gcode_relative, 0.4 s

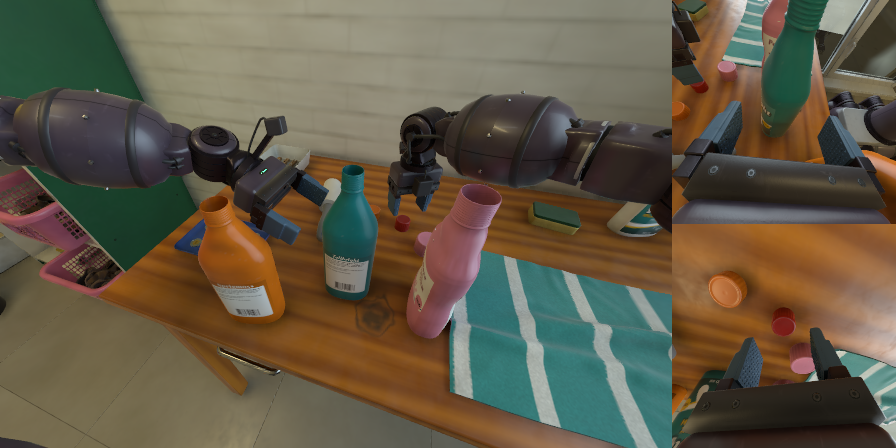R 800 9 74, 0 -1 -100, 51 -86 1, 60. L 598 170 169, -6 -91 -42, -100 6 1, 94. Camera 320 26 427, 70 23 -68, 31 -95 0

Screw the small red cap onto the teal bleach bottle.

T1 G91 G1 X0.7 Y0.0 Z-4.3 A-0.1 B0.2 C0.3 S60.0
